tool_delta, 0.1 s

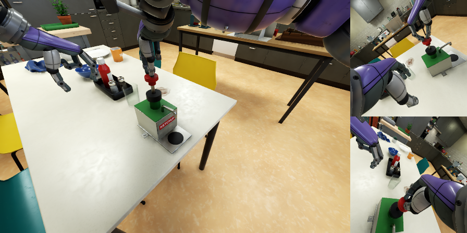R -71 166 374, -1 100 1, -34 -1 94, 6, tips 16 38 123, 24 58 125, 6 59 125, -10 40 66. L -271 183 346, -1 100 1, -59 0 -81, 60, tips 16 -9 125, 24 -84 125, 7 -84 125, -10 -40 66. Base. Head 0 43. Camera 402, 0 68 73, 100 0 0

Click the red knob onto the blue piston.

R498500510502499500513t498490503i501505502m500503502r500500501 L499499501500500500501t500500500i500499500m500500500r500500500 B500500500
